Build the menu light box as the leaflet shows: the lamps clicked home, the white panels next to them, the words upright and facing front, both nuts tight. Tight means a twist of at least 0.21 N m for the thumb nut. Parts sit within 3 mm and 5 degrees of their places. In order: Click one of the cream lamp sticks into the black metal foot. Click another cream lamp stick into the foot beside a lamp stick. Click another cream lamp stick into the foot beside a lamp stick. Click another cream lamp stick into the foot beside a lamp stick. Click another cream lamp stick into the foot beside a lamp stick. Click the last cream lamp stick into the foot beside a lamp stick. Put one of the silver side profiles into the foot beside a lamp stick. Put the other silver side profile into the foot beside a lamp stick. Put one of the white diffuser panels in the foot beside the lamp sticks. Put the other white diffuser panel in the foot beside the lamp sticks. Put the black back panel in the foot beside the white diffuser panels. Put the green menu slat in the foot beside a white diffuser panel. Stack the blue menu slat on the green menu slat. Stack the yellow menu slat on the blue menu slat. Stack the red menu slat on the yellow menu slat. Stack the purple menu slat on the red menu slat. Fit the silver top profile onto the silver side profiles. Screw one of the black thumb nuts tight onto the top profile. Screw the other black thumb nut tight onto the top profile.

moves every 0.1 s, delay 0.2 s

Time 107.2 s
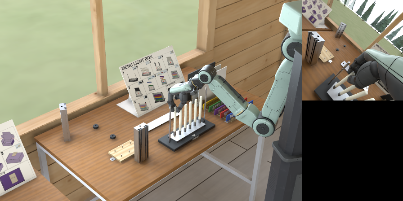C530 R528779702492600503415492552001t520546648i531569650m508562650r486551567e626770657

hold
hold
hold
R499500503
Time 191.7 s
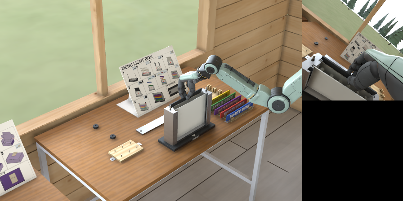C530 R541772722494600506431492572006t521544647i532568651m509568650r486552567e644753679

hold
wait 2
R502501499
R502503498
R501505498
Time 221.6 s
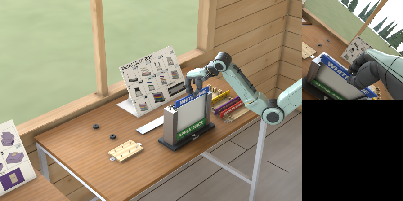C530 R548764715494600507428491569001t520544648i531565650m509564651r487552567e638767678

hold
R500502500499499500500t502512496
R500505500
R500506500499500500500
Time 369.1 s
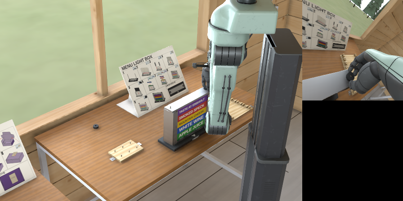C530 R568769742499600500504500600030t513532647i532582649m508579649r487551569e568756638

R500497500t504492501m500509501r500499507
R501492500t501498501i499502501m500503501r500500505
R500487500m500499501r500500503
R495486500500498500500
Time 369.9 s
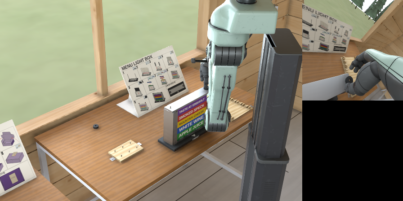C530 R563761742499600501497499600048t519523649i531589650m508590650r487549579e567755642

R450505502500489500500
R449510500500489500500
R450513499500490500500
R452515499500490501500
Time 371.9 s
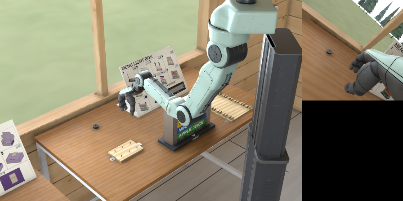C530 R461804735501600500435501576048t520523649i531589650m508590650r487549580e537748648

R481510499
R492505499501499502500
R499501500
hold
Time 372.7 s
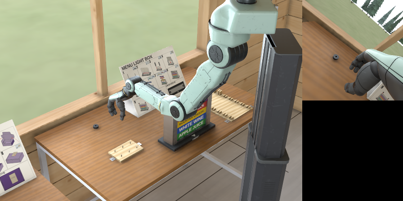C530 R452809735500600500432500573048t520523649i531589650m508590650r487549580e532745651

B521500502
B534500508
B543501515
B547502516
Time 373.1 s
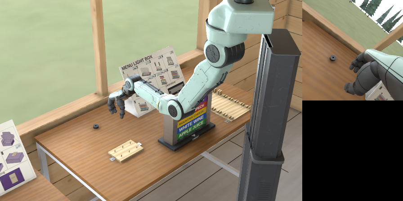C530 R445808738499600500433500575048t520523649i531589650m508590650r487549580e525745652

B545502514
B537502511
B525502509
B511502507
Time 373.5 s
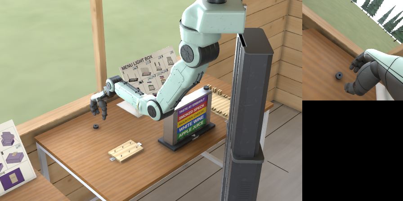C530 R424809736500600500432500573048t520523649i531589650m508590650r487549580e505745652

hold
hold
hold
hold
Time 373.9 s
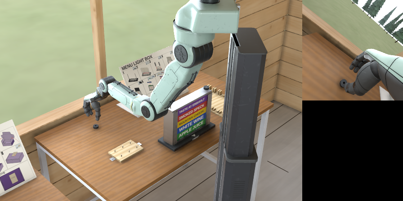C530 R421808734500600500431500572048t520523649i531589650m508590650r487549580e501745651

hold
hold
hold
hold
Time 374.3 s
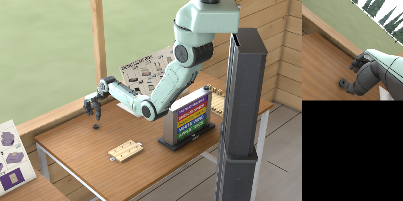C530 R421809735500600500431500572048t520523649i531589650m508590650r487549580e502745651

hold
R500507499 B500500500
R501514498
R502516497
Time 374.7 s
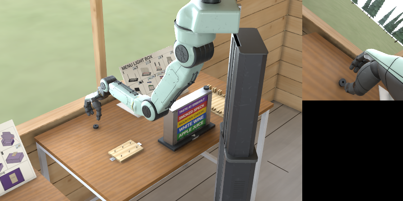C530 R421810735500600500431500573048t520523649i531589650m508590650r487549580e502745651

R501514499
R501509499
R500503500
hold
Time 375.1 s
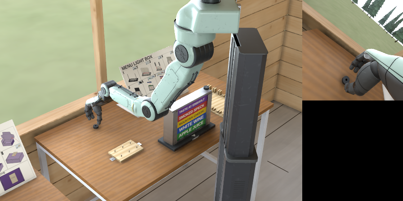C530 R421816734500600500431500573048t520523649i531589650m508590650r487549580e502745651

hold
R501505500t500503500i500497500m500498500
R501510500t500506500i500494500m500494500
R500515500i500493500
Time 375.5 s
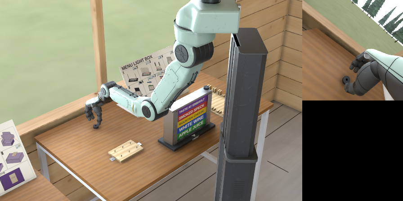C530 R421817734500600500431500573047t520523649i531589650m508589650r487549580e502745651

R500517500t500505500i500493500m500494500
R500515500t500505500i500493500m500494500
R500510500501500500500t500505500i500493500m500494500
Rt500505500i500493500m500494500
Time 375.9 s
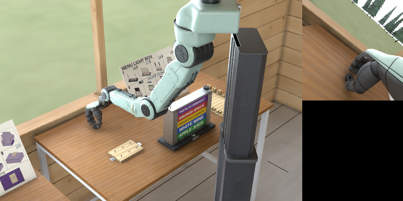C530 R421823734500600500431500573031t520530649i531579651m508581650r487549580e500744653

Rt499505500i500493500m500494500
Rt499501499i500498499m500494499
Rt500504499i500496499m500498499
R500501500t501510497i499495498m500498498r500500498
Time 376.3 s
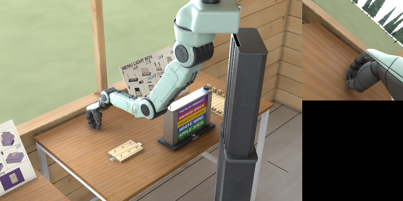C530 R422824734500600500431500573023t519532649i531573651m508575650r487549580e500744653

Rt502513497m500497498r500500496
hold
Ri499494499m499496499r500500497
R500499500r500500497
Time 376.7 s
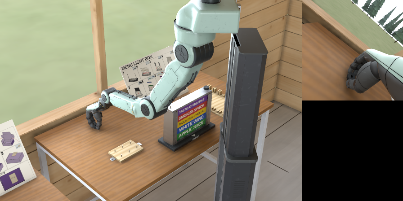C530 R422825734500600500431500573021t519534649i531573650m509575650r487549576e500744653

R500494500i499493498m500495498r500500497
R500488499500499500500m500495498r500500497
R500482497500497500500r500501497
R500477494500494500500r500501497
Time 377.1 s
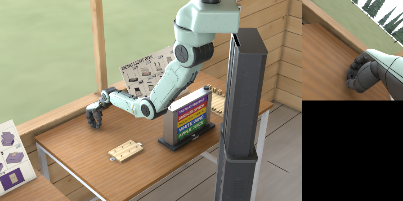C530 R422821734500600501430500572021t520534649i531573650m508575650r487549572e501745652

R499469486500490500500t502512497r500501497
R498463478499487500500t502513497i499493498m500494498
R497458473499485500500t502514497r500501498
R496458470499484499500r500502499
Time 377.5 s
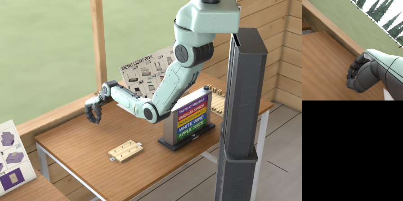C530 R421809728500600501421499562021t520534649i531573650m508575650r487550569e505748648

R496459467499483499500
R496459466499482500500
R496460465499482500500
R496460464499482499500
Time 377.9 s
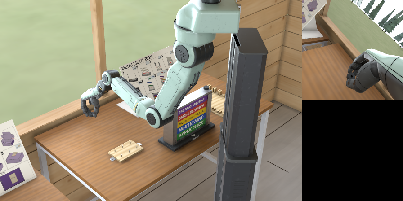C530 R419788712499600502407499537020t520535649i532573651m508575650r487552568e507750644

R496461464499482499500
R496461465498482499500
R497461465498482499500
R497460465499482499500i498492497
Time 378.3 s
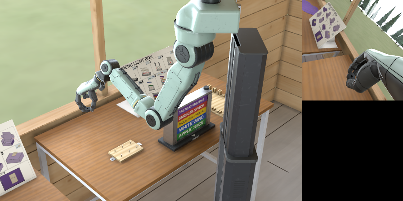C530 R418773698500600502401499514020t520535649i532573651m508575650r487552568e505750643

R497462466499484500500
R498466470498486500500
R499474477498489499500
R499481486499492499500
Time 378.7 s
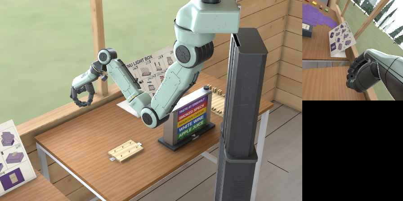C530 R418757684499600502401499490020t520534649i531573650m508575650r487552568e501748644

R499491493
hold
hold
hold
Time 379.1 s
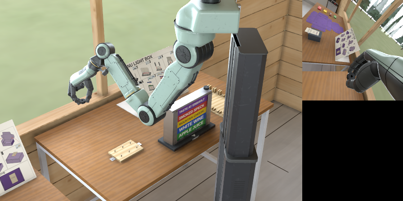C530 R417752680500600501401500483020t520534649i531573650m508575650r487552568e498747645

B498500499
B492500497
B483500494
B473500491
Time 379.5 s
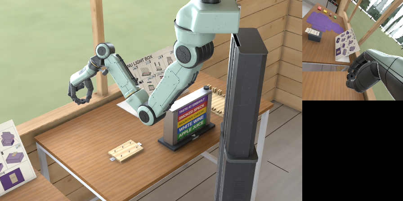C530 R418752680500600501401500483020t520534649i531573650m508575650r487552568e500747645

B465500488
B458500486
B451501483
B446501480
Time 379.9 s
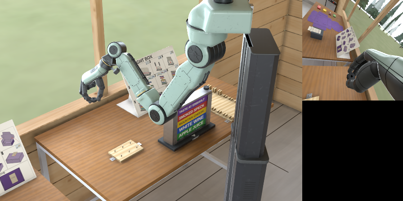C530 R439752685500600501401500488020t520534649i531573650m508575650r487552568e515747647

R501499500 B443501480
B441501480
R501499500 B439501479
B440501479
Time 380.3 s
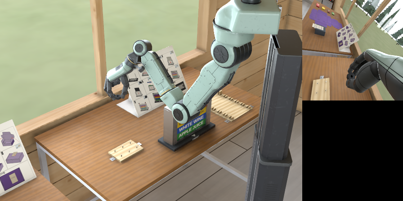C530 R470752692500600501400500494020t520534649i531573650m508575650r487552568e543747648

B443501479
B446501480
B451501483
R498500499 B457501485
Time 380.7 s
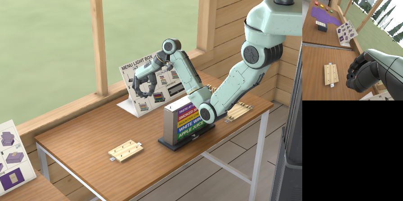C530 R497752695500600501400500500020t520534649i531573650m508575650r487552568e570747647

B465501488
B473500491
B481500495
B490500496
